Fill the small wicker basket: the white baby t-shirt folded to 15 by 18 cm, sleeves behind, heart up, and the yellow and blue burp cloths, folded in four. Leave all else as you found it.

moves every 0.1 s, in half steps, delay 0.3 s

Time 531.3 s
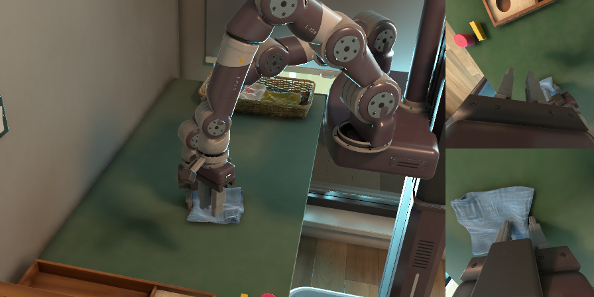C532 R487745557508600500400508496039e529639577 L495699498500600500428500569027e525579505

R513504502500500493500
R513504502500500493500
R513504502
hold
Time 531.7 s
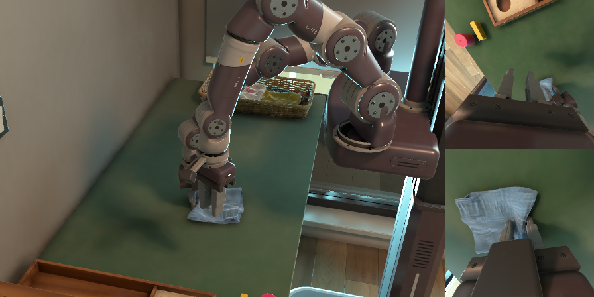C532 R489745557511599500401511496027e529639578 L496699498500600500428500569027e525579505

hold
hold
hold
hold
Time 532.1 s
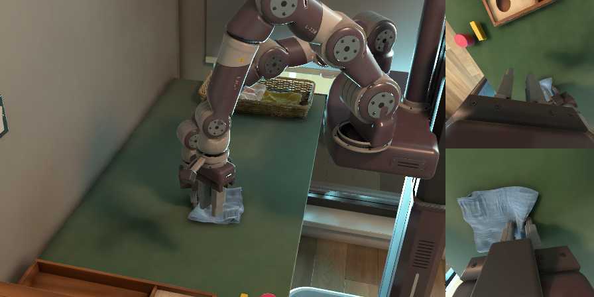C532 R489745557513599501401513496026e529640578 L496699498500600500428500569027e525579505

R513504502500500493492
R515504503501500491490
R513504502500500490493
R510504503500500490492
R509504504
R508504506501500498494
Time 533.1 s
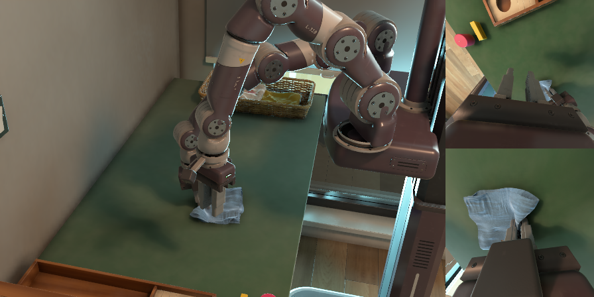C532 R491744557520598501402520496010e529643578 L496699498500600500428500569027e525579505

hold
R502502504500500503500
R502494504501500506500
R505486504501500508500
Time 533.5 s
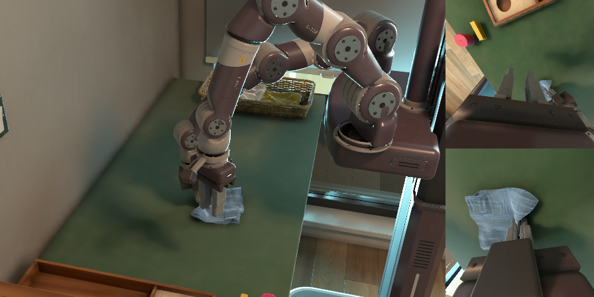C532 R491744557520598501402520495008e529643578 L496699498500600500428500569027e525579505

R505478504500500510500
R506472502499500512500
R507470500499500512500
R509472501500500510500
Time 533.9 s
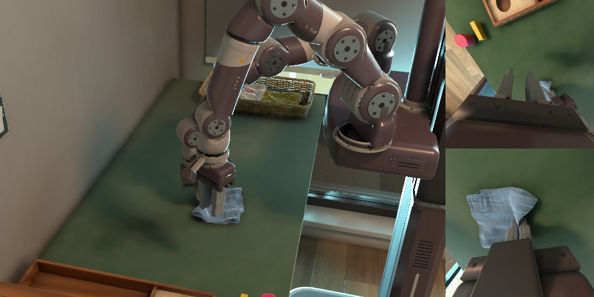C532 R491742558516599501401516496006e529639578 L495699498500600500428500569027e525579505

R512474501500500510500
R513474502500500510500
R513474502500500507500
R515474503500500507500
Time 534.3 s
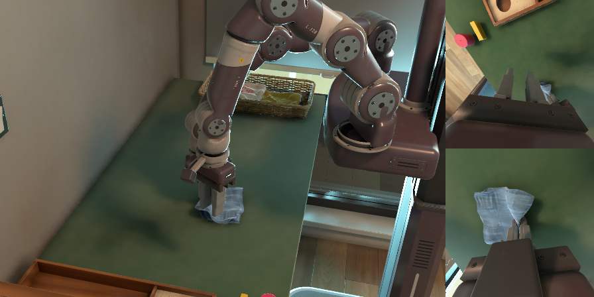C532 R493737558508600500400508496006e529627577 L496699498500600500428500569027e525579505

R516476502499500509500
R516476502500500507500
R516478502500500507500
R514482501500500507500
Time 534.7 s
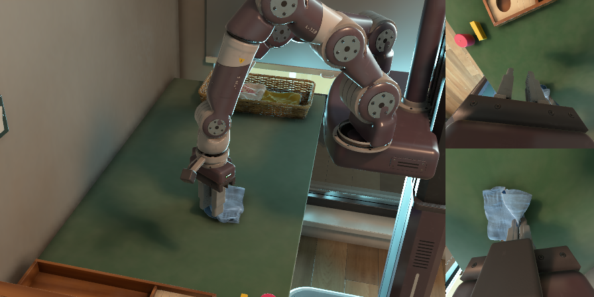C532 R495731558501600500400501496006e531618576 L496699498500600500428500569027e525579505

R512486501
hold
hold
hold
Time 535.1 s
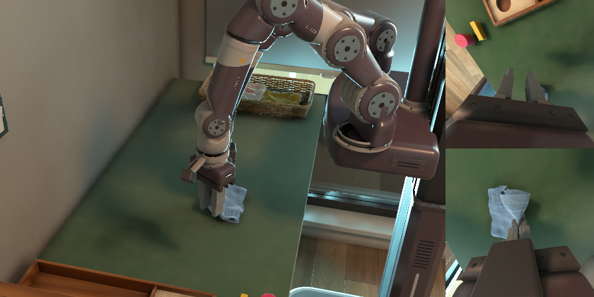C532 R498728558496600500400496496006e534611575 L496699498500600500428500569027e525579505

hold
R506494502
R509488501
R510482503
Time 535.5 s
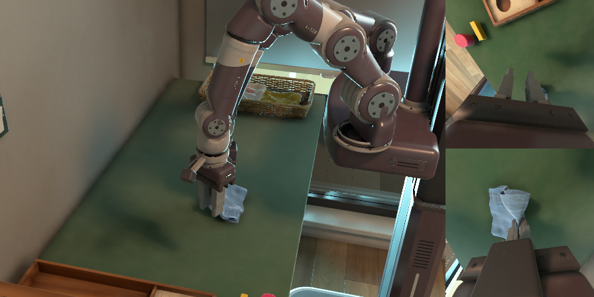C532 R498727558496600500400496496006e534610575 L495699498500600500428500569027e525579505

R512480501501500498500
R513480502
R513478502500500497500
R513478502501500496500
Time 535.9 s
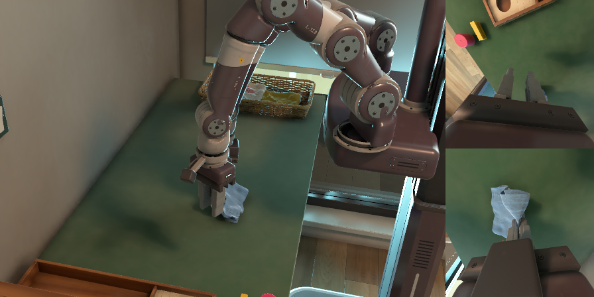C532 R499725558496600500400496496006e535608575 L496699498500600500428500569027e525579505

R513480502
R512482501
R509488501
R504492501
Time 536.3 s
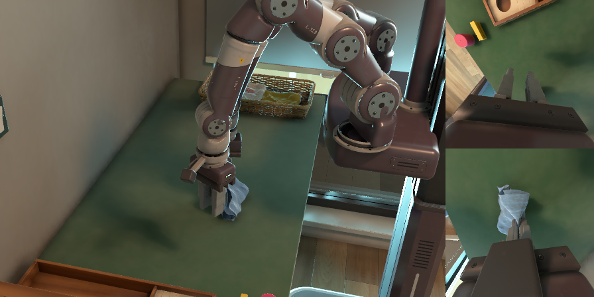C532 R502720558499600500400499496006e536604575 L496699498500600500428500569027e525579505

hold
hold
hold
hold
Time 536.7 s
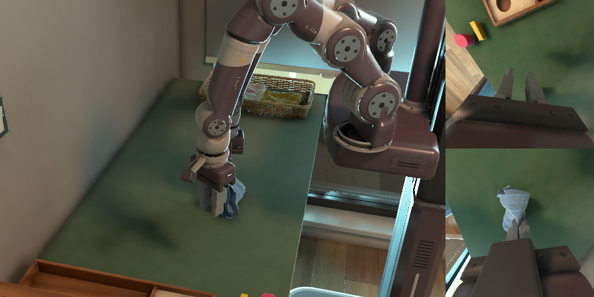C532 R503718558499600501400499496006e537602576 L496699498500600500428500569027e525579505

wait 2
R503494502
R506488502
R507484500
R509482501
R508480503
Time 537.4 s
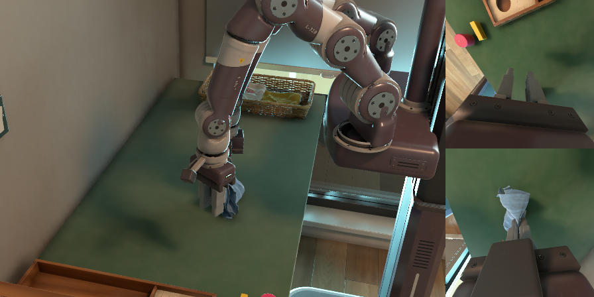C532 R503718558499600501400499496006e537602576 L496699498500600500428500569027e525579505

R508480503
R507480500
R509480501
R509480501
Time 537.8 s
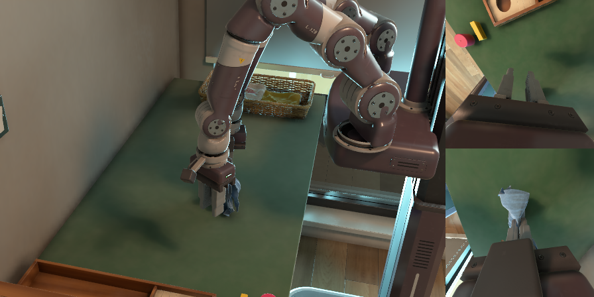C532 R504714558499600501400499496006e539598576 L496699498500600500428500569027e525579505

R506480502
R506484502500498497500
R506488502
R503494502500500500500
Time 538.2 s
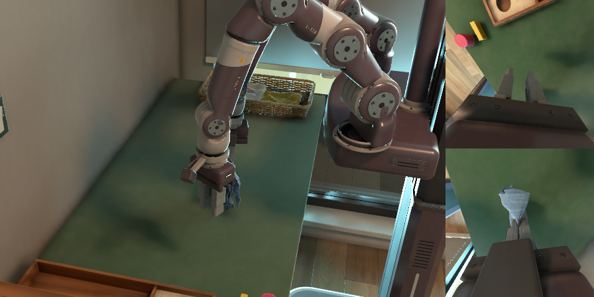C532 R506710558499600501400499496006e541595577 L496699498500600500428500569027e525579505

hold
hold
hold
hold
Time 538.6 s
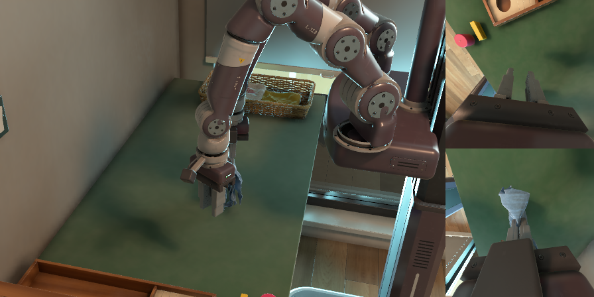C532 R506708558500600500400500495006e542593577 L496699498500600500428500569027e525579505

hold
hold
hold
hold
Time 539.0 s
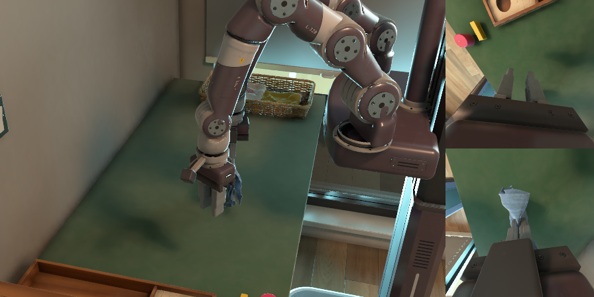C532 R506709558500600501400500495006e542593577 L496699498500600500428500569027e525579505

hold
hold
hold
hold
